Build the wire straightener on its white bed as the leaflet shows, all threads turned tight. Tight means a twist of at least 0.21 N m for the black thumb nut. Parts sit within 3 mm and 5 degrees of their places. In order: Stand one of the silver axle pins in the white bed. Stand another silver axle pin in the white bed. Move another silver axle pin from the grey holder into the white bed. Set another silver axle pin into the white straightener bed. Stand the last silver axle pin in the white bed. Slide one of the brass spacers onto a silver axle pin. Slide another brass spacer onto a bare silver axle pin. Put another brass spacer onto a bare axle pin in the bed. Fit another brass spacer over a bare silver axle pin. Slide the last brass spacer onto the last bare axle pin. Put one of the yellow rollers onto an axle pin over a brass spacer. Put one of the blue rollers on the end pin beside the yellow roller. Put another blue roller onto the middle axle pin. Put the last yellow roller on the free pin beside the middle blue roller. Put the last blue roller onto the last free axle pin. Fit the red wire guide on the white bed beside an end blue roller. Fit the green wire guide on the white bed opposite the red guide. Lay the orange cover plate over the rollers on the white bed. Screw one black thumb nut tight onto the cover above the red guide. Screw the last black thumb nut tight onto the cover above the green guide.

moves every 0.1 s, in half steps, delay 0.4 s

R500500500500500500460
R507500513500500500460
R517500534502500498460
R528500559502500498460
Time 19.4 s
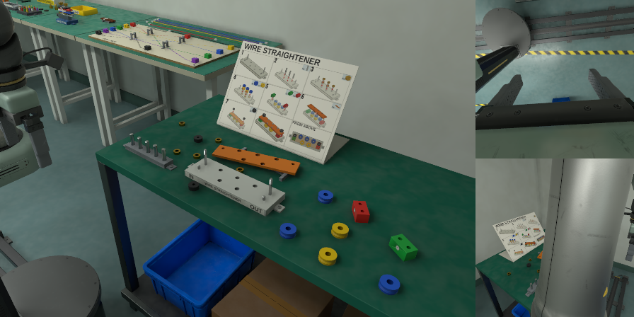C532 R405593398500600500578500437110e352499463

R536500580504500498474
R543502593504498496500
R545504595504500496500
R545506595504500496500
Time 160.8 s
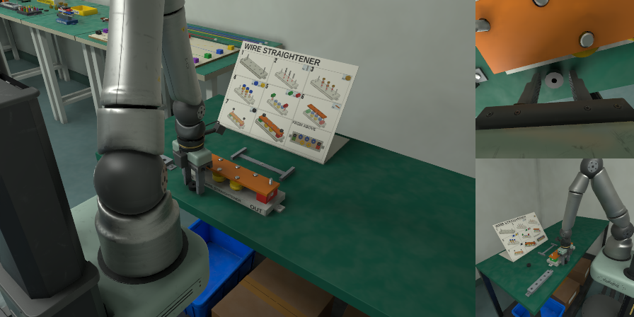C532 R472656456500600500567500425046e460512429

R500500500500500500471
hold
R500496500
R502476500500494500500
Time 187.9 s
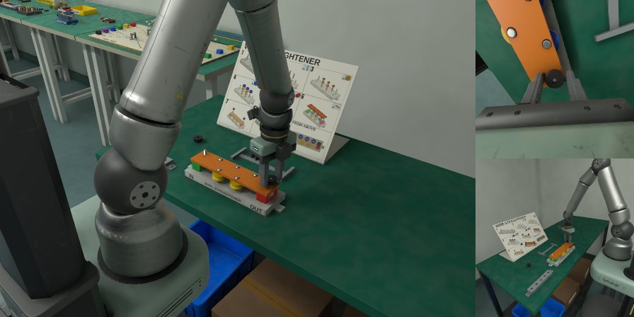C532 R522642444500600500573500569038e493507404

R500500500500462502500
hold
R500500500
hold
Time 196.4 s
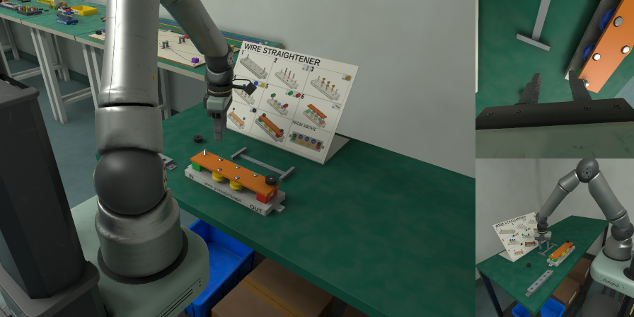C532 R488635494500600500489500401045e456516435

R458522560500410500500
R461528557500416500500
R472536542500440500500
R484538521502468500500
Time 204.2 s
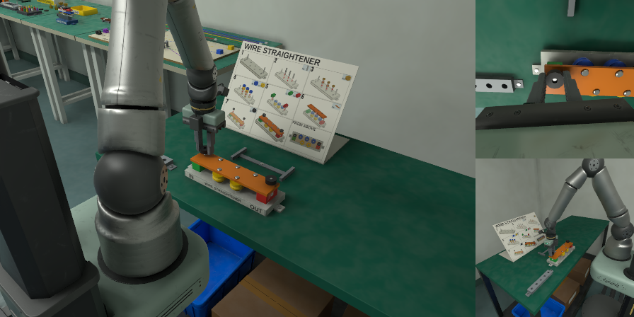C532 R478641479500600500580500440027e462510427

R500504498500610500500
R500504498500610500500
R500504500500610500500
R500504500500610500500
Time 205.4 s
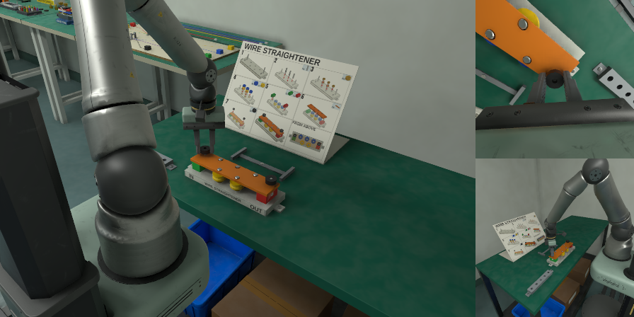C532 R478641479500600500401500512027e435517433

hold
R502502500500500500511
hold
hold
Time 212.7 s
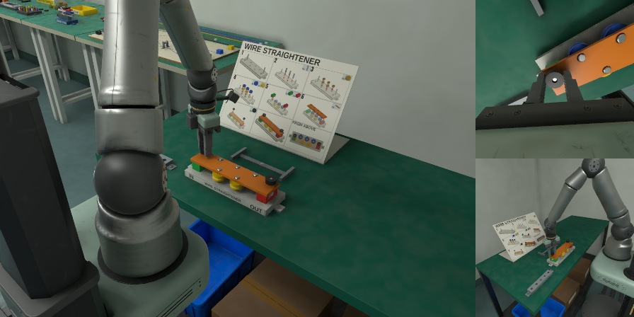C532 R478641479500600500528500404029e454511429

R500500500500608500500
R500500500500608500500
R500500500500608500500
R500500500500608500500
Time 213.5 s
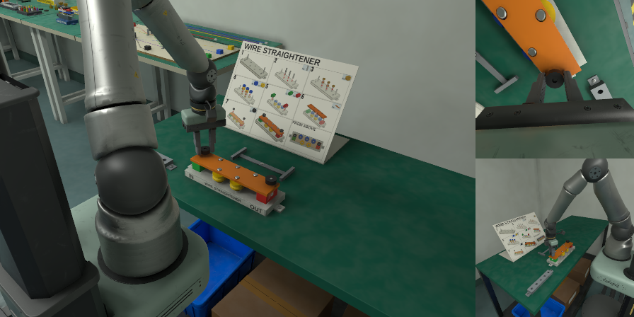C532 R478642479500600500404500472029e440515432

hold
R500500500500500500500
hold
R500500500500500500510
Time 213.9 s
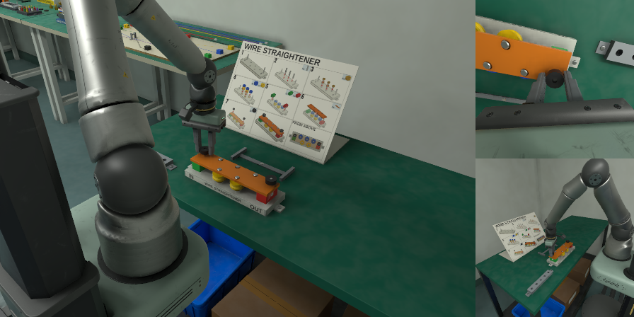C532 R478642479500600500408500538029e432519434

R500500500500500500509
hold
hold
R500500500500492500500
R500500500500454500500
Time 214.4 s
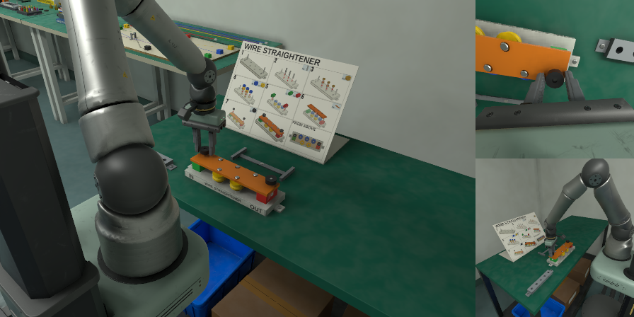C532 R478642479500600500408500540038e432519434

R500500498500412500500
R502500498500394500500
R500500500500392500500
R500500502500392502500
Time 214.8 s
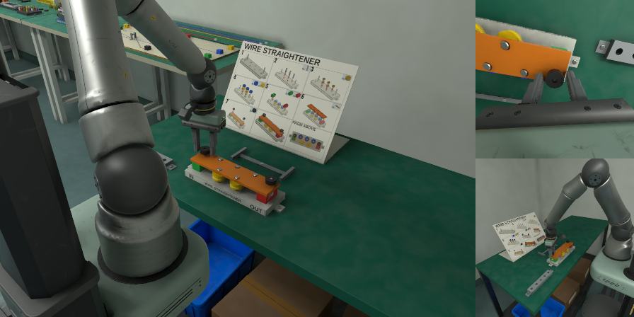C532 R478642479500600500403500525038e433518434

R500498500500392502500
R500498500500392500500
R500500500500392500500
R500500500500392500500
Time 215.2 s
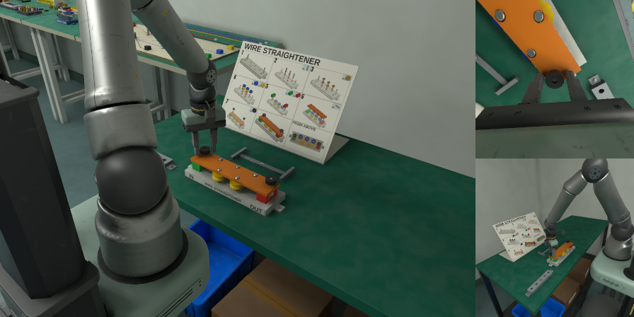C532 R478642479500600500411500455038e441515432

R500500500500394500500
R500500500502394500500
R500500500500392502500
R500500498500392500500
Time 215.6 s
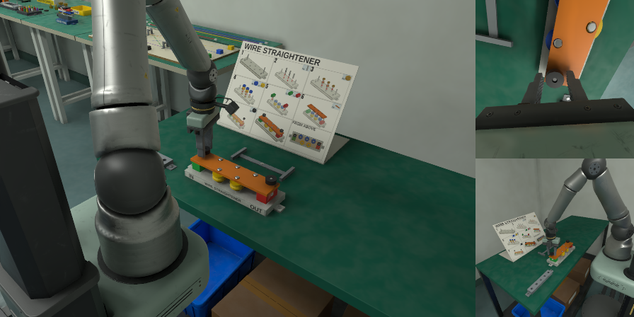C532 R478641479500600500474500403038e449512430

R500500500500392500500e525498494
R500500500500392500500
R500500502500392500500
R500500500500392500500
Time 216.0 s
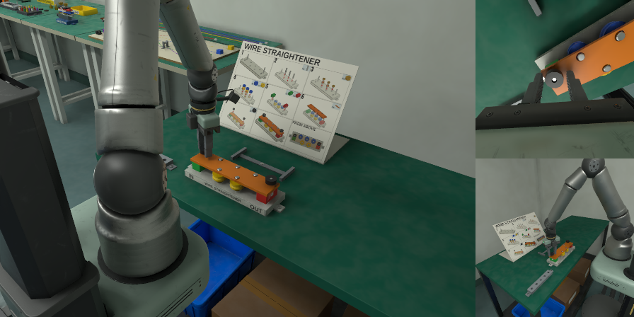C532 R478641479500600500554500416038e458511428

R500500500500392500500
R500500500500392500500
R500500500500392500500
R500500500500394500500
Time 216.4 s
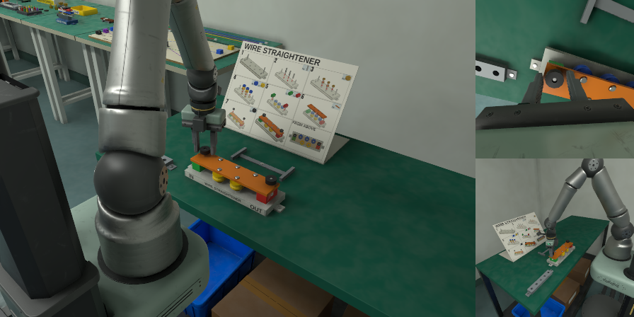C532 R478641479500600500599500484038e464510427

R500500498500394500500
R500500500500392500500
R500502500500392500500
R500500500500392500500
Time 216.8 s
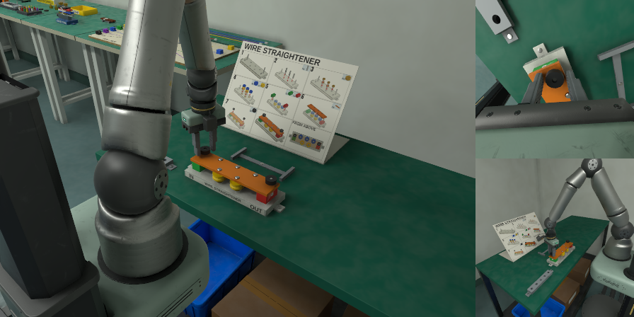C532 R478641479500600500578500562038e471510425

R500500500500392500500
R500500500500392500500e531506495
R500500500500392502500
R500500500500392502500
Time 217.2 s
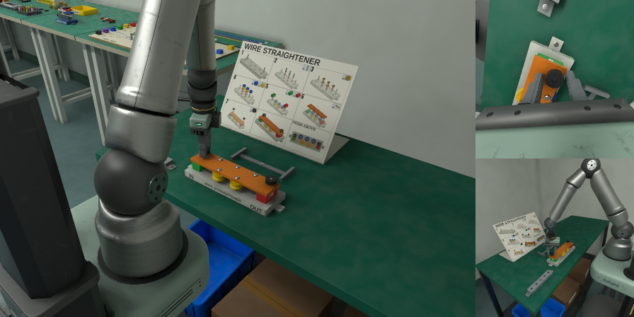C532 R478642479500600500507500600038e479511424

R500502500500392500500
R500500500502392500500
R500500500502400500500
R500500500500440500500
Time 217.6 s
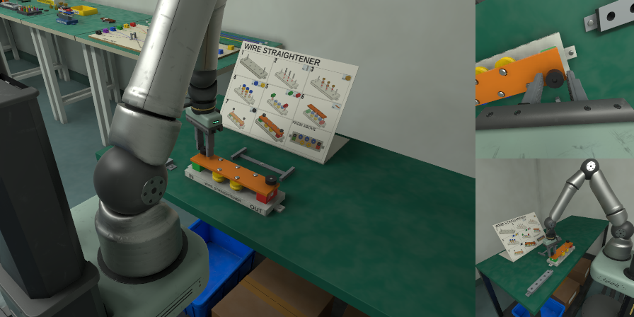C532 R478641479500600500430500572038e486513422

R500500500500480500500
hold
hold
R500500500500500500462
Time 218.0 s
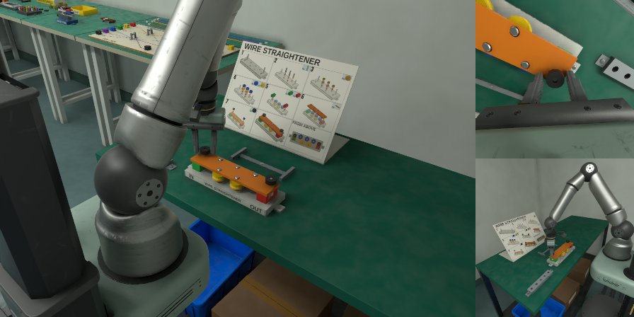C532 R478641479500600500400500504038e495515420

hold
hold
R500500500
R500500500500510500500
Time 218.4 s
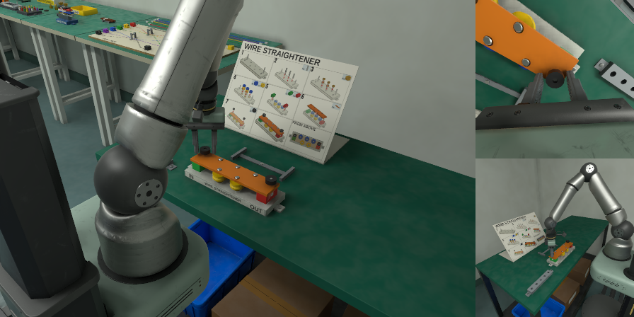C532 R478641479500600500400500500038e496516420

R500500500500548500500
R500500500498588500500
R500500500498604500500e457486508
R500500500500608500500
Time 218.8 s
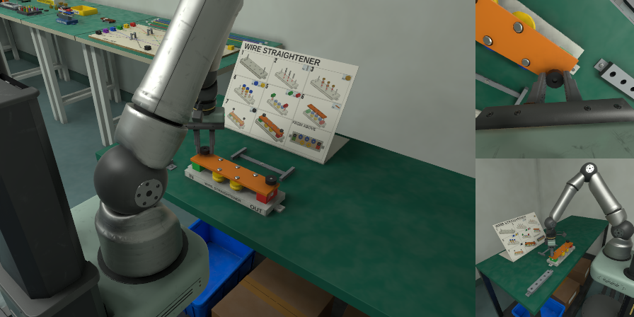C532 R478641479500600500400500501027e496516420

R500500500500608500500
R500500500500608500500
R500500500500608500500
R500500500500608500500
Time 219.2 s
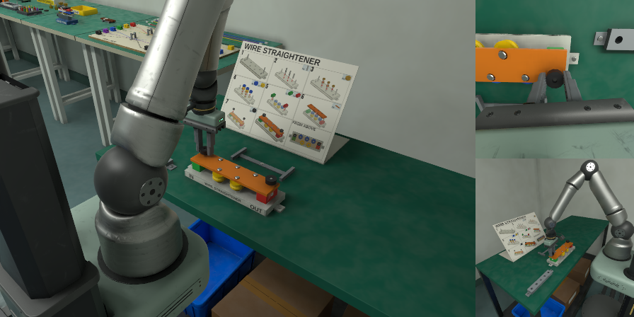C532 R478641479500600500421500562027e490514422

R500500500500608500500
R500500500500608500500
R500500500500608500500
R500500498500608500500
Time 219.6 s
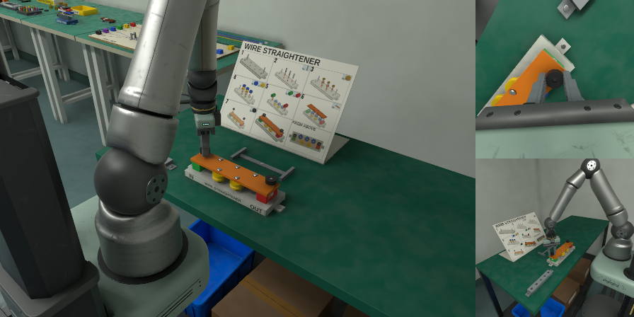C532 R478642479500600500493500600027e482512423

R500500498500608500500
R500500498498608500500
R500500498498608500500e463500509
R500500498500608500500
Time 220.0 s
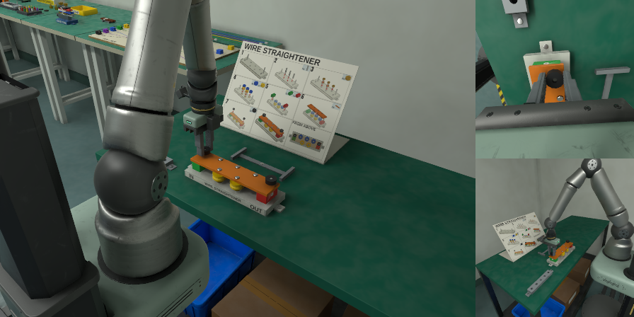C532 R478642479500600500569500572027e474511424

R500500498500608502500
R500500498498608502500
R500500498498608502500
R500500498500608500500
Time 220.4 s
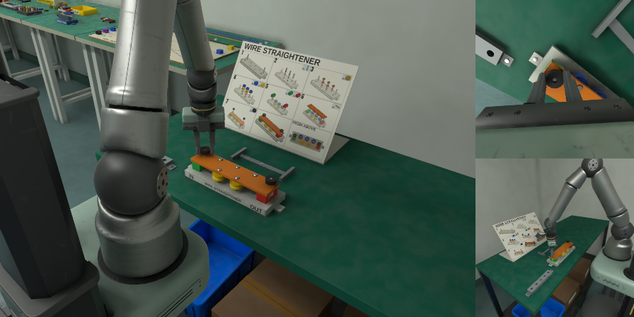C532 R478642479500600500600500497027e467510426

R500500498500608500500
R500500498500608500500
R500500500500608500500
R500500500500608502500e461510510
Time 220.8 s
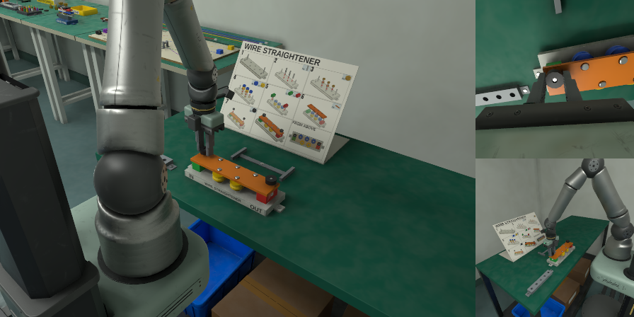C532 R478642479500600500556500417027e458511428

R500500500500608502500
R500500500500608500500
R500500500498608500500
R500500500498606500500
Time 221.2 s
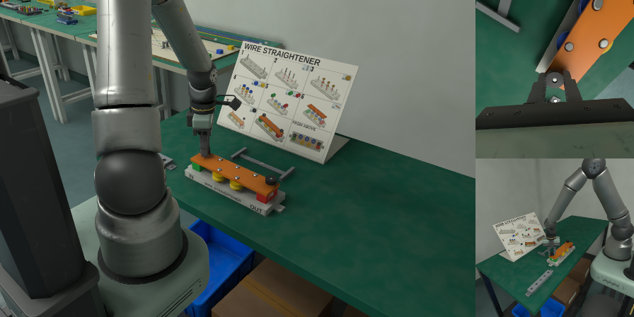C532 R478642479500600500486500401027e453512429

R500500500498608500500
R500500500498608500500
R500500500498608500500
R500500500498600500500
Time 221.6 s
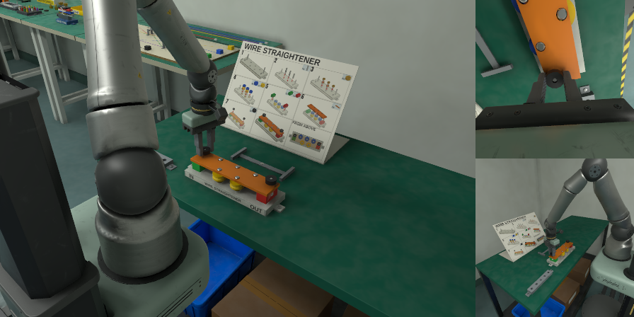C532 R478642479500600500417500444027e444514431

R500500500500562500500
hold
hold
hold
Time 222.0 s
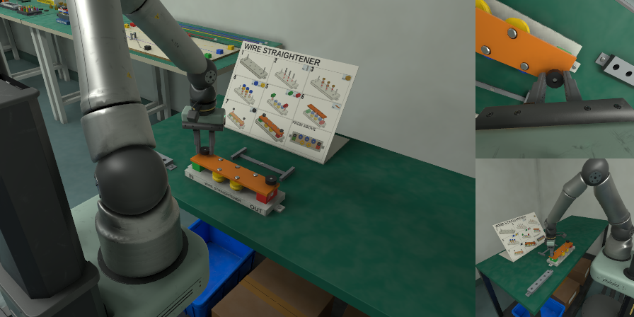C532 R478642479500600500405500531027e433519434

R500500500500500500511
hold
hold
hold
R500500500500474500500
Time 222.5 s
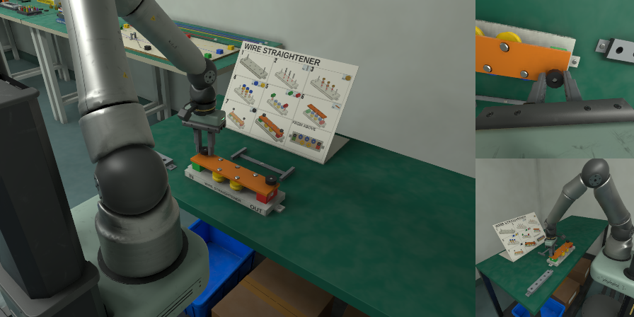C532 R478642479500600500408500540027e432520434

R500500500500432500500
R502500500500404500500
R500500500500394500500
R500500500500394500500
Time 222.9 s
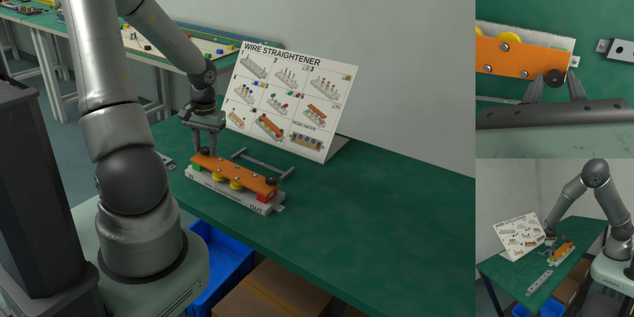C532 R478642479500600500407500537038e433519434

R500500498500394500500
R500500500500394500500
R500500500500394500500
R500500500500394500500
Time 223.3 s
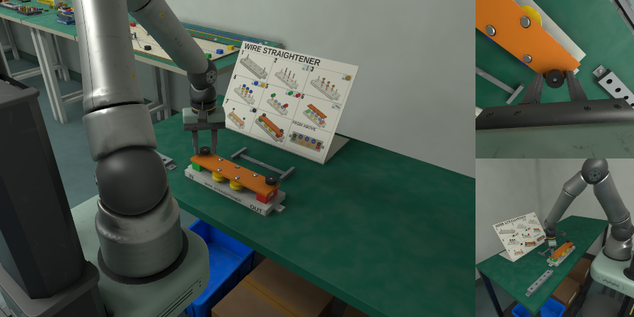C532 R478642479500600500403500476038e439516432

R500500500500394502500
R500500500500394502500
R500500500500394500500e527494494
R500500500500394500500
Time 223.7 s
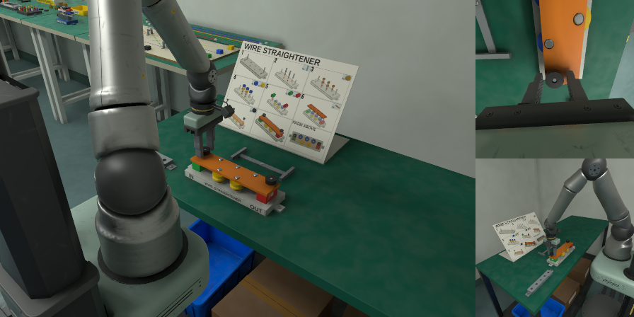C532 R478642479500600500452500412038e448513430

R500500500500394500500
R502500500500394500500
R500500500500394500500
R500500500500394500500
